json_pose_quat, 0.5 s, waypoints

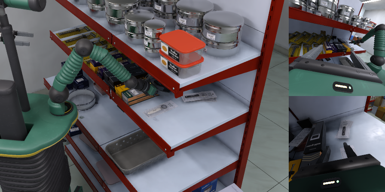R 269 -758 479, 52 -67 -54, -79 -61 0, 52. L 430 94 684, 18 -97 -15, -98 -19 2, 110. Base. Camera -1471 -877 1709, 80 11 -59, 13 -99 0
{"right": {"position": [0.269, -0.758, 0.479], "rotation": [0.211, 0.788, -0.387, 0.431], "gripper": 0.052}, "left": {"position": [0.430, 0.094, 0.684], "rotation": [0.422, 0.587, -0.478, 0.499], "gripper": 0.110}, "base": [0.000, 0.000, 0.000]}

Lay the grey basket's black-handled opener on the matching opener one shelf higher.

{"done": true}
